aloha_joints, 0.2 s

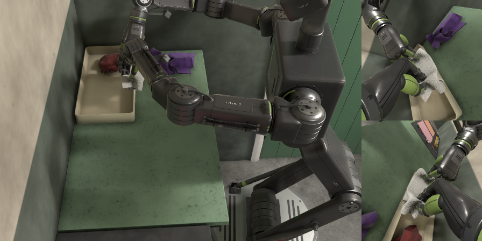R joints 75 42 -59 67 102 -80 -77, 594 -238 996, 25 1 -97, -5 100 0, 4, tips 15 33 124, 22 52 126, 3 52 128, -13 47 122, -28 49 109. L joints 94 1 -95 59 100 -48 -31, 585 -136 995, 25 4 -97, -14 99 0, 5, tips 15 -32 124, 23 -52 126, 1 -52 127, -13 -48 122, -28 -49 109. Torso joints 425. Base. Camera 307 952 1959, 6 -67 -74, -100 -9 0
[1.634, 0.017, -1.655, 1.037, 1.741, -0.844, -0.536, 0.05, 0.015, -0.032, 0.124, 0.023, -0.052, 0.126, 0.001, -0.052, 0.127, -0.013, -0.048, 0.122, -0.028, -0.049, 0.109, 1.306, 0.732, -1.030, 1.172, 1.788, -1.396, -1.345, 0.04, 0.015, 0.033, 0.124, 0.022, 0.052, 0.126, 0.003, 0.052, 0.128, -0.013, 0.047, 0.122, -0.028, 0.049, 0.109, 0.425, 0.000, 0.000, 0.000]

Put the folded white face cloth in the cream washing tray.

[1.646, 0.037, -1.662, 1.074, 1.730, -0.841, -0.511, 0.00, 0.018, -0.055, 0.116, 0.019, -0.035, 0.119, 0.004, -0.040, 0.121, -0.013, -0.047, 0.121, -0.027, -0.049, 0.109, 1.306, 0.749, -1.029, 1.205, 1.782, -1.392, -1.324, 0.00, 0.018, 0.057, 0.115, 0.019, 0.035, 0.119, 0.005, 0.041, 0.122, -0.013, 0.048, 0.122, -0.028, 0.049, 0.109, 0.425, 0.027, -0.014, 0.032]
